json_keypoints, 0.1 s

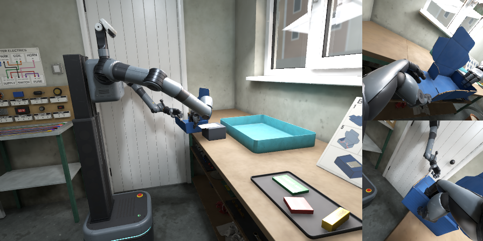R 565 -109 846, -3 21 -98, -24 95 21, 4, tips 18 40 121, 25 61 125, 6 59 123, -14 44 57. L 504 230 851, 5 -93 -38, -100 -6 1, 41, tips 17 -18 124, 26 -75 125, 6 -76 125, -13 -40 66. Base. Camera 274 -1329 1192, 16 96 -23, 98 -18 -6
{"right": {"points": [568.7, -133.4, 963.0, 567.9, -119.9, 843.1, 562.2, -97.2, 848.1], "thumb": [18.0, 39.6, 121.4], "index": [24.8, 61.4, 124.5], "middle": [5.6, 58.7, 123.1], "ring": [-13.6, 43.8, 56.6]}, "left": {"points": [498.6, 341.1, 895.8, 474.0, 228.3, 851.2, 534.9, 231.8, 850.4], "thumb": [17.0, -18.1, 123.7], "index": [26.1, -75.4, 124.7], "middle": [5.6, -75.7, 124.8], "ring": [-13.1, -40.3, 66.5]}, "base": [0.0, 0.0, 0.000]}

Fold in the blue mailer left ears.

{"right": {"points": [569.5, -133.1, 949.5, 566.6, -118.5, 830.0, 561.8, -99.5, 834.1], "thumb": [18.6, 51.2, 117.5], "index": [23.8, 52.9, 122.0], "middle": [5.6, 53.9, 120.9], "ring": [-13.4, 42.7, 56.6]}, "left": {"points": [444.4, 328.3, 895.2, 418.8, 215.5, 851.2, 479.9, 218.5, 850.2], "thumb": [17.1, -17.9, 123.7], "index": [26.4, -76.1, 124.5], "middle": [5.6, -75.1, 124.4], "ring": [-13.2, -40.4, 65.9]}}
